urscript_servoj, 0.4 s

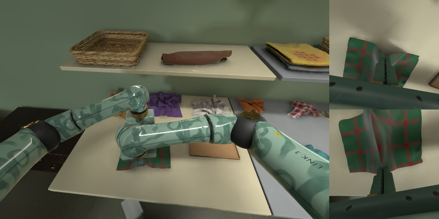R joints 76 -6 -98 94 92 -105 125, 342 115 907, 17 4 -98, 20 -98 0, 3. L joints 61 29 -66 95 100 -119 -71, 472 139 906, 1 -1 -100, 19 -98 1, 2. Torso joints 369. Base. Head 6 46. Camera 136 8 1407, 69 7 -72, 10 -100 0
servoj([1.3195, -0.1103, -1.7051, 1.6474, 1.6125, -1.8260, 2.1798]) # right
rq_move(249) # right
servoj([1.0581, 0.5104, -1.1575, 1.6642, 1.7477, -2.0685, -1.2444]) # left
rq_move(250) # left
set_torso([0.369])
set_base([0.000, 0.000, 0.0000])
set_head([0.0981, 0.8000])

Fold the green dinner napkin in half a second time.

servoj([1.3851, -0.0426, -1.6436, 1.7606, 1.6977, -1.8616, 2.0009]) # right
servoj([1.1441, 0.5986, -1.1842, 1.7749, 1.8839, -2.1132, -0.9574]) # left
rq_move(247) # left
